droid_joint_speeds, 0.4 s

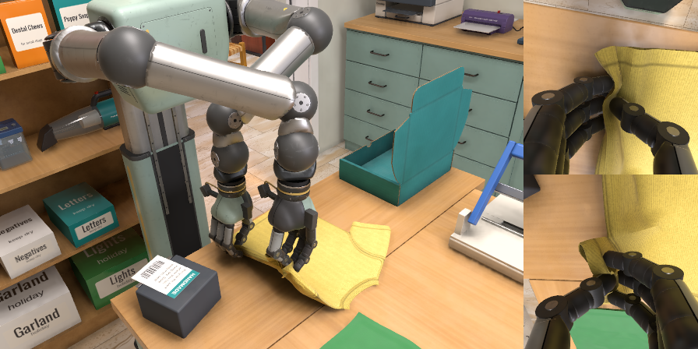R joints 104 8 -122 70 -73 19 59, 622 -117 94, 0 -14 -99, -2 99 -14, 0, tips 0 -4 141, 23 2 144, 0 13 147, -23 2 144. L joints 95 -8 -112 86 -64 7 98, 449 -122 27, -1 -6 -100, -8 100 -6, 0, tips 0 8 143, 23 -7 145, 0 -10 146, -23 -7 145. Torso joints 790. Base. Camera 1128 -559 706, -67 52 -52, 65 76 -7

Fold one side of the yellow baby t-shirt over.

[-0.02, -0.20, -0.05, -0.16, -0.08, 0.04, -0.03, 1.00, 0.000, 0.000, 0.000, 0.000, 0.000, 0.000, 0.000, 0.000, 0.000, 0.000, 0.000, 0.000, 0.00, 0.32, 0.08, 0.37, 0.19, -0.21, -0.01, 1.00, 0.000, 0.000, 0.000, 0.000, 0.000, 0.000, 0.000, 0.000, 0.000, 0.000, 0.002, -0.001, 0.000, 0.000, 0.000, 0.000]
